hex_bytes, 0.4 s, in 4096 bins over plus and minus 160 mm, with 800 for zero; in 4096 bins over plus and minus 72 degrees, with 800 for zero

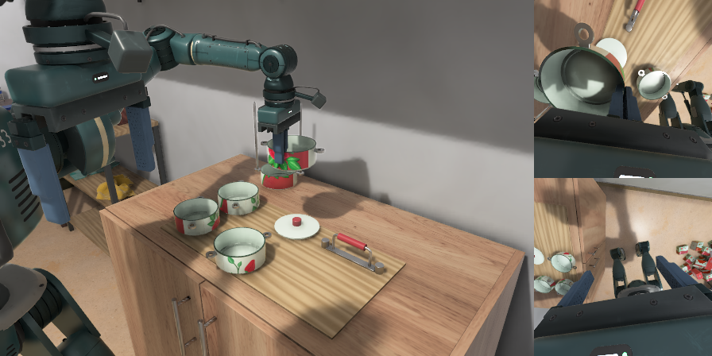R -171 170 361, 0 100 0, -41 0 -91, 110. L 19 337 816, 0 100 -1, -50 0 -87, 4. Base. Camera 553, -1 43 90, 100 3 0

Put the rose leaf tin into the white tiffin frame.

8008008008008008000005BE4865BC8047FC780FFC800800800
